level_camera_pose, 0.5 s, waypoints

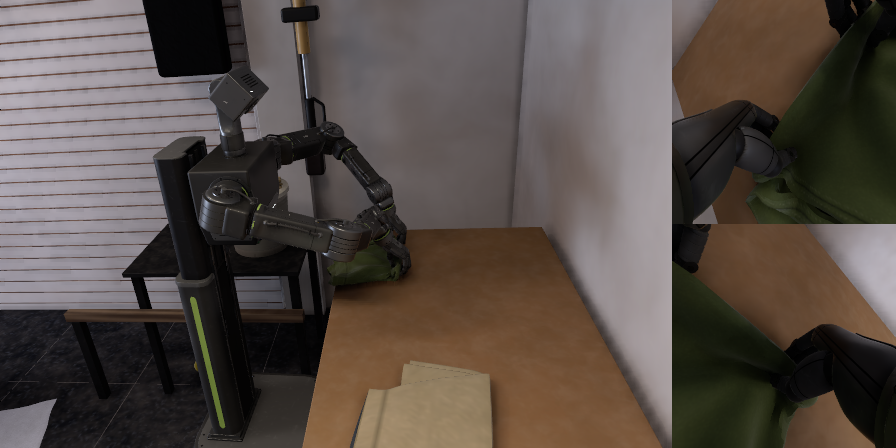R 127 867 1443, -13 99 1, 99 13 -7, 6, tips 15 35 102, 17 54 105, 4 53 105, -11 52 103, -23 51 92. L 127 864 1599, -29 95 8, -92 -30 26, 2, tips 16 -37 102, 20 -53 106, 3 -50 105, -11 -46 103, -23 -46 92. Base. Camera 888, -3 43 90, 100 8 0
R532717611487599501599513493006t500500500i500500500m500500500r500500500l500500500 L532716650471595508408470526002t500500500i500500500m500500500r500500500l500500500 B500500500

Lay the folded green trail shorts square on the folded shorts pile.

R529705611491600500599509492000t501521490i499484495m500493498r501497500l500499500 L530705650483598504404483524000t500481489i497518493m501509496r500502499
